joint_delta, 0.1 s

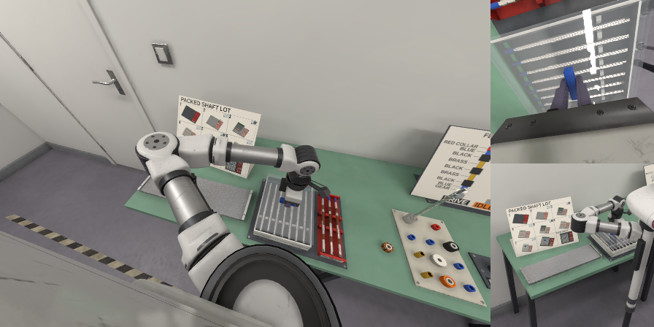R joints -59 95 94 136 90 84 14, 571 -49 893, 0 1 -100, -100 0 0, 16. Torso joints 649. Base. Head 16 49. Camera 245 22 1438, 64 18 -75, 28 -96 0

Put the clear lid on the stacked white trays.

R500496510498510496499484 B500500500
